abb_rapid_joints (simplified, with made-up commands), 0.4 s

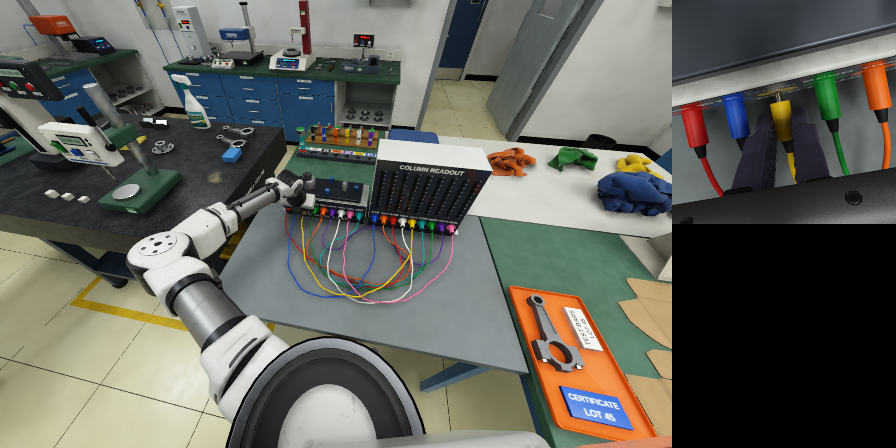R joints -53 87 102 89 -77 -56 -24, 877 66 59, 40 -10 -91, -27 -96 -1, 14. Torso joints 681. Base. Camera 249 -6 671, 67 -5 -74, -8 -100 0
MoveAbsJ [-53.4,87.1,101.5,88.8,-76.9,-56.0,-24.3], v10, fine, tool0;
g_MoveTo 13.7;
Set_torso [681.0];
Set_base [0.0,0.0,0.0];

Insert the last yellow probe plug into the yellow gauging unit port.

MoveAbsJ [-50.6,86.6,100.9,84.5,-77.9,-56.2,-22.4], v50, fine, tool0;
g_MoveTo 0.3;
Set_torso [679.7];
Set_base [-0.4,0.0,0.0];
